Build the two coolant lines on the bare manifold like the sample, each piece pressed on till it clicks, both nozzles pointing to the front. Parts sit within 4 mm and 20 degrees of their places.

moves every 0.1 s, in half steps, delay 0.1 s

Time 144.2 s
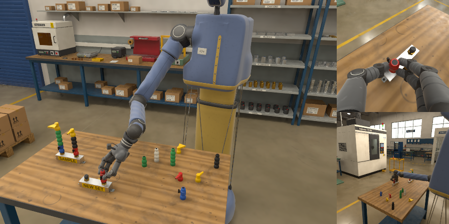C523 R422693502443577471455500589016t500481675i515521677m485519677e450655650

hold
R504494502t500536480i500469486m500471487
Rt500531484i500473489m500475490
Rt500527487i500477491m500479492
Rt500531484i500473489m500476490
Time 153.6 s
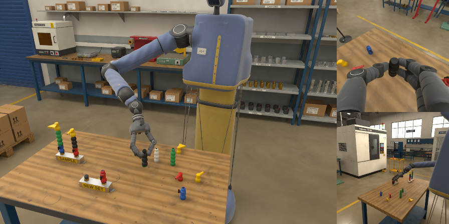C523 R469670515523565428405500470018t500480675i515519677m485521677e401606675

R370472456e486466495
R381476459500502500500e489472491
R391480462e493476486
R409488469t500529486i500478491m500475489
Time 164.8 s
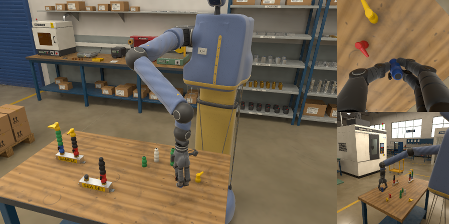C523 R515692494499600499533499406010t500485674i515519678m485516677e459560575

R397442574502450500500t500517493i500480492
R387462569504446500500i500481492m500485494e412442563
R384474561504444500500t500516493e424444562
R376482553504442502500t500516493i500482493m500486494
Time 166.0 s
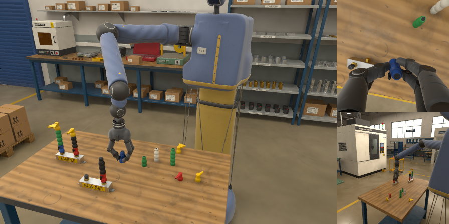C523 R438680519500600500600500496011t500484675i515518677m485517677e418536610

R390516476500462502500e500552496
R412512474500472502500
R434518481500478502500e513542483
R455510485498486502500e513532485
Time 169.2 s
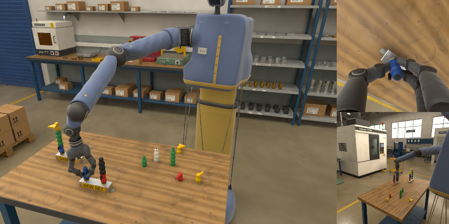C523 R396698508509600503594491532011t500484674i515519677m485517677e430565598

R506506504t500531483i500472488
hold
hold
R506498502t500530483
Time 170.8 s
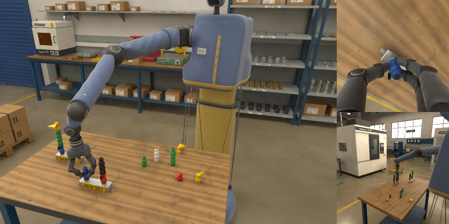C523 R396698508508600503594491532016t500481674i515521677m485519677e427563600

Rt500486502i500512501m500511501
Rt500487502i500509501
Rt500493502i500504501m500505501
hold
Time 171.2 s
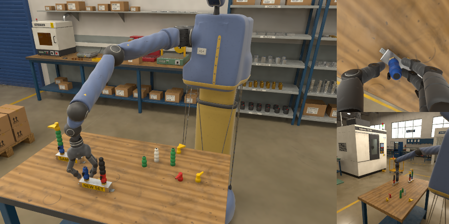C523 R396698508508600503594491532040t500468676i515531678m485530678e427563600

hold
hold
R502496504
R504496506
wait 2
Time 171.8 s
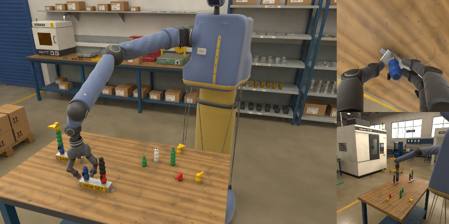C523 R396698509508600503594491532042t500467677i515532678m485531678e427563601

hold
R502474502t500492500i500508500m500509500
R502448502t500486500i500514500m500515500
R502412502m500513500
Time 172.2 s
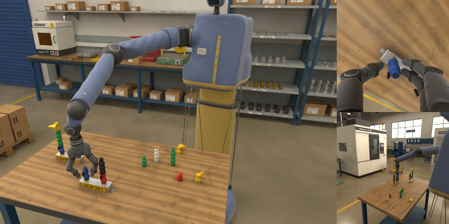C523 R396695508508600502594492532050t500463677i515535678m485535678e426562601

R504388506
R504366504
R506356504e494418506
R510354501e500416504
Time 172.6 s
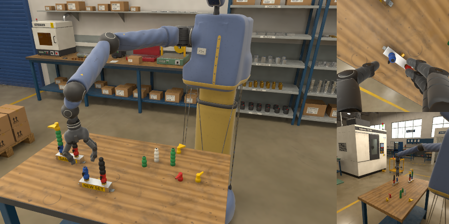C523 R396671509508600502594492532070t500453677i515545678m485545678e420547606

R518354503e506420502
R546370505502494500500
R581386506500486500500
R609412506500476500500
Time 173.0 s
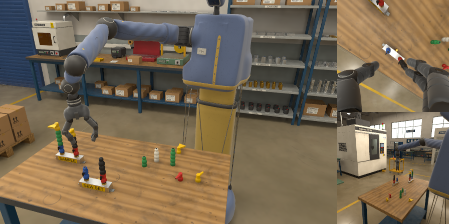C523 R402644509507600502593493535070t500453677i515545678m485545678e418528611

R627432507498466498500
R641454508498460498500e512462497
R643466507498456498500e517466491
R647476507498452498500e521476482
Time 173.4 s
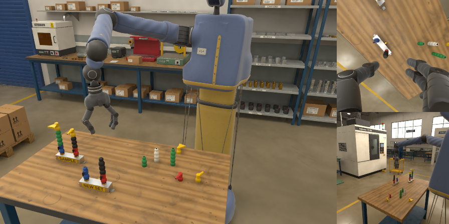C523 R428631510507600501582494557070t500453677i515545678m485545678e417516616

R645484507496450496500e521482480
R645488507496448494500
R649492509496446494500
R647498507496446496500
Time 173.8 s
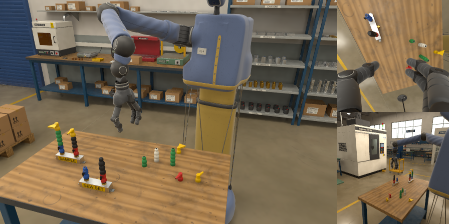C523 R458628512508600500556495583070t500453677i515545678m485545678e421510613

R645500507498446496500e541492457
R645504507498446494500e545494455
R645508505497446492500e547496454
R645514507497446492500
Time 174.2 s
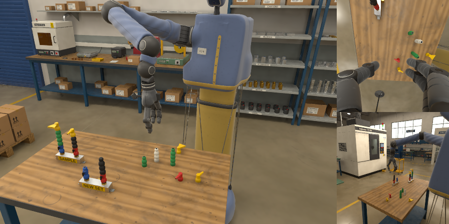C523 R488629513510600501520497598070t500453677i515545678m485545678e429507605

R645520507498448494500
R639530508498452494500
R637542506500454494500
R627560507500456494500
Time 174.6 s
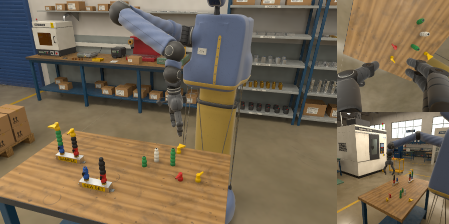C523 R517634515513599504483498598070t500453677i515545678m485545678e442508593

R615578505500460494500e564548441
R583602504500468494500e550562450
R552622504500474496500
R522634502498486498500
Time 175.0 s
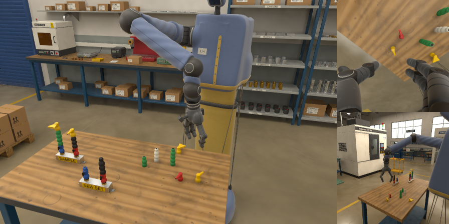C523 R538653515514599508457499590070t500453677i515545678m485545678e456517580

R506638502
R502630502
R502618504e515586485
R502598504e515570489
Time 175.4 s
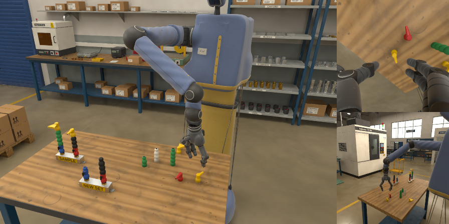C523 R540681515515599509453499588070t500453677i515545678m485545678e461536574

R504578506e513556491
R506554506
R504534504
R504516502
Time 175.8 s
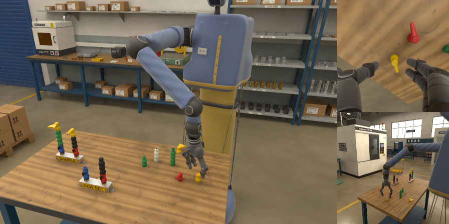C523 R541696516515599508453500588070t500453677i515545678m485545678e464548572

hold
R502496500500500500500
hold
hold
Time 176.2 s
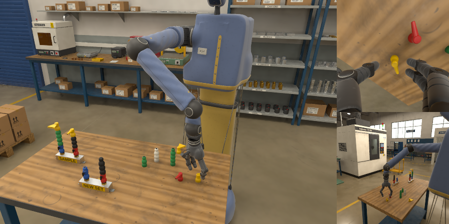C523 R541698516515599508453500588070t500453677i515545678m485545678e464550572

hold
hold
R502498500
R502500498
R502500500
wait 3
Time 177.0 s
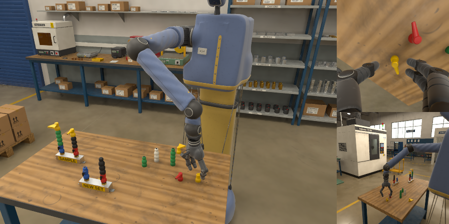C523 R541698516515599508453500588070t500453677i515545678m485545678e464550572

R504514504t500509500i500491500m500492500
R509530507500498500500t500512500i500488500m500488500
R511540509t500512500i500488500m500488500
R509540507t500512500i500487500m500488500
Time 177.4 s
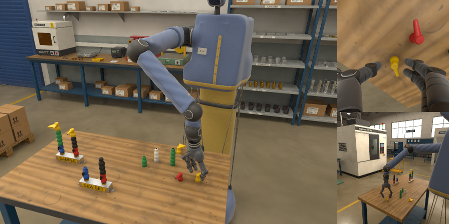C523 R541702517515598508453500588053t500462677i515537678m485537678e465552572

R508538505t500512500i500487500m500488500
R508532503t500513500i500487500m500488500
R506522504t500508500i500497500m500492500
R504512504t500511496i500491497m500491497
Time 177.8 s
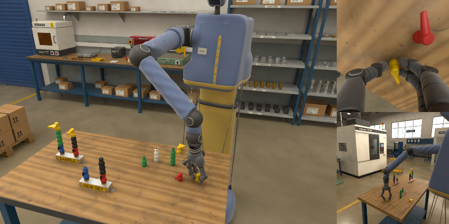C523 R542710517515598509452500588024t500476677i515522679m485524678e467558571

R502504502t500503500i500496500m500497500
Rt500510496i500491497m500492497
Rt500525489i500482493m500480493
Rt500538478i500471486m500470486
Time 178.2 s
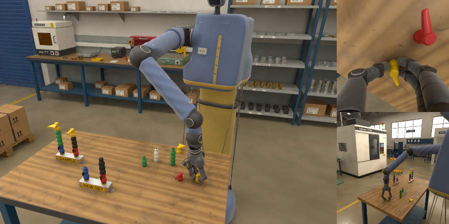C523 R542711518515599508452500588017t500480676i515519677m485520678e467559571

Rt500536480i500473488
Rt500533481m500471487
Rt500531483i500474489m500472488
Rm500473488
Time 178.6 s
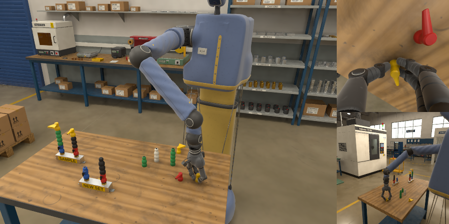C523 R542711517515598508452500588013t500483675i515518677m485519677e467560571

Rt500530484i500475489
hold
Rt500529485i500476489m500474489
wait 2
R498482500t500528486i500477490
R490460499500502500500
R467434494500514500500t500525487i500478490m500477490
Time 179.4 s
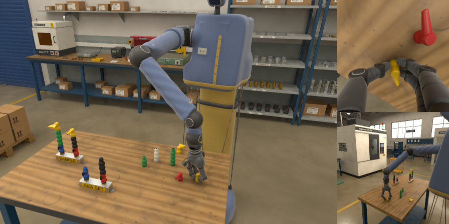C523 R542710518515598509452500588013t500483675i515518677m485519677e467559571

R441418492500530500500t500520491i500482493m500481493
R413414488500550500500t500519491i500483493m500482493e415454546
R396418484500566500500t500522490i500481492m500480492
R386426482500576500500t500525488i500479491m500477491
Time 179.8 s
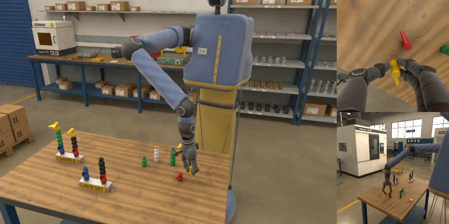C523 R531695516516599505471500596013t500483675i515518677m485519677e454549578

R388434482502582500500t500526487i500478490m500476490
R390442482502584500500
R396448484500582500500m500477490
R398452483500582500500t500525488
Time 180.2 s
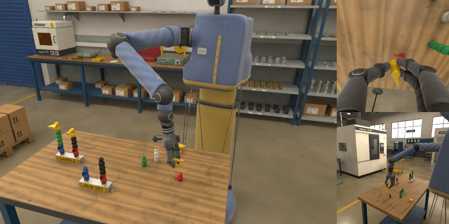C523 R507681511517598496529499596013t500483675i515518677m485519677e434546592

R398454483500582500500
R396456484500584500500
R396458484500582500500
R395458484500582500500i500479491m500478491
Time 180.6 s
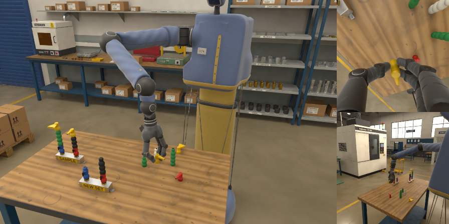C523 R484671507512598487578499562013t500483675i515518677m485519677e421546605

R390458480500584500500
R388460480500582500500e484482521
R384460481500582502500
R386462480500574502500t500524489
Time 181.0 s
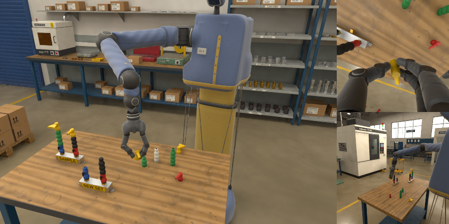C523 R460664503504598483600497507013t500483675i515518677m485519677e415545612

R394468482500564500500
R409478485498548500500
R429488489498536502500t500523489i500480491m500479491
R451496494500524502500
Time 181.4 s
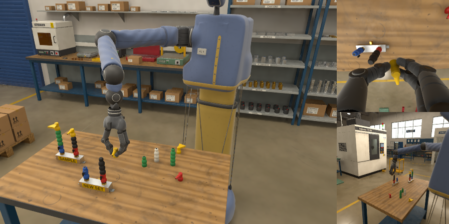C523 R437658499496598483592497462013t500483675i515518677m485519677e413544615

R472500496500514502500t500522490i500481492m500480492
R490500499t500517493i500485494m500484494
Rt500514494i500487495m500487495
R504498502500500502500i500488495
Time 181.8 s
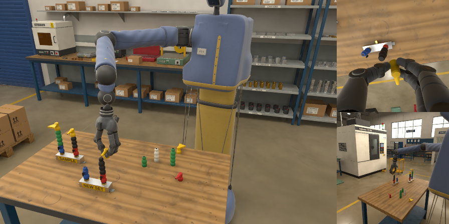C523 R429658498494598484587497451013t500483675i515518677m485519677e413545615

hold
R502498502e502502496
R491498509498500498500e491502511
R479500516496498494500e478508528
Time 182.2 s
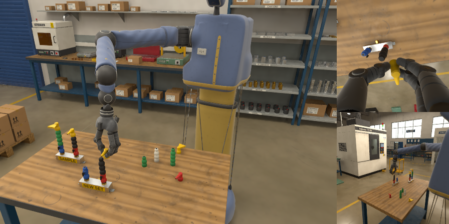C523 R429658498493598484587498451013t500482675i515518677m485519677e414545615

R470504524493498492500t500515494i500487495m500486495e471514540
R468506524493498492500t500514494i500488495m500487495
R473508520495498492500
R483512513498500494500
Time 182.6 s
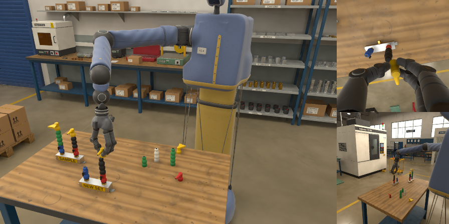C523 R423659502498598480587492452013t500482676i515518677m485519677e408546623

R492512507498500496500
R500514502
R504518502
R504518502
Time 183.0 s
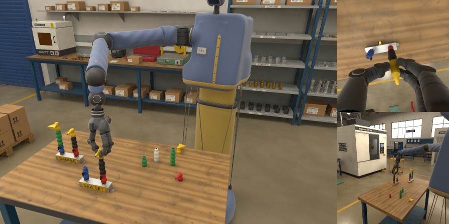C523 R420662503501598478587489452013t500482676i515518677m485519677e406549626

R502516502
R502514502
Rt500517492i500486494m500485494
R502512502t500521491i500483493m500482493
